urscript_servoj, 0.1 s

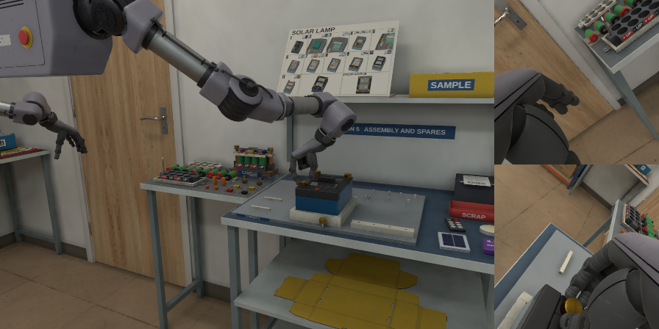R joints 27 41 53 70 -102 -110, 421 -534 127, -1 0 -100, 0 100 0, 14, tips 14 33 124, 22 61 125, 5 61 125, -12 41 58, -27 39 53. L joints -53 52 136 0 -46 51, 274 360 178, 0 0 -100, -100 0 0, 96, tips 15 12 123, 26 -105 124, 5 -106 125, -16 -106 122, -40 -102 103. Torso joints 569. Base. Camera -634 -919 451, 85 47 -23, 48 -88 -3
servoj([0.4726, 0.7238, 0.9196, 1.2260, -1.7804, -1.9275]) # right
rq_move(218) # right
set_thumb([0.014, 0.033, 0.124]) # right
set_index([0.022, 0.061, 0.125]) # right
set_middle([0.005, 0.061, 0.125]) # right
set_ring([-0.012, 0.041, 0.058]) # right
set_little([-0.027, 0.039, 0.053]) # right
servoj([-0.9179, 0.8989, 2.3688, 0.0084, -0.8023, 0.8932]) # left
rq_move(0) # left
set_thumb([0.015, 0.012, 0.123]) # left
set_index([0.026, -0.105, 0.124]) # left
set_middle([0.005, -0.106, 0.125]) # left
set_ring([-0.016, -0.106, 0.122]) # left
set_little([-0.040, -0.102, 0.103]) # left
set_torso([0.569])
set_base([0.000, 0.000, 0.0000])

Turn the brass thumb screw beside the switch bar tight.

servoj([0.3820, 0.7708, 1.0173, 1.3389, -1.6796, -1.7689]) # right
rq_move(255) # right
set_thumb([0.018, 0.056, 0.115]) # right
set_index([0.021, 0.048, 0.120]) # right
set_middle([0.005, 0.050, 0.120]) # right
set_ring([-0.011, 0.041, 0.057]) # right
set_little([-0.027, 0.040, 0.051]) # right
servoj([-0.9156, 0.8941, 2.3692, 0.0103, -0.8041, 0.8871]) # left
set_base([0.000, 0.000, 0.0002])
